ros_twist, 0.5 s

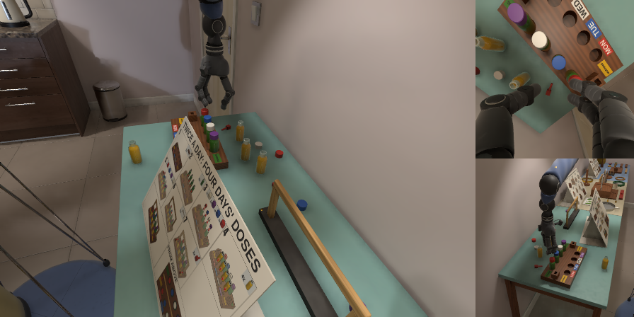R 806 23 149, 0 -2 -100, -39 92 -2, 50, tips 0 -37 177, 15 36 178, -15 36 178. Camera 337 -679 543, 51 59 -62, 79 -62 6

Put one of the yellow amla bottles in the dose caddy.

twist: {linear: {x: 0.102, y: -0.155, z: -0.026}, angular: {x: 0.03, y: 0.00, z: 0.00}}
gripper: {position: 0.051}
thumb: {thumb_x: 0.000, thumb_y: 0.000, thumb_z: 0.000}
index: {index_x: 0.000, index_y: 0.000, index_z: 0.000}
middle: {middle_x: 0.000, middle_y: 0.000, middle_z: 0.000}
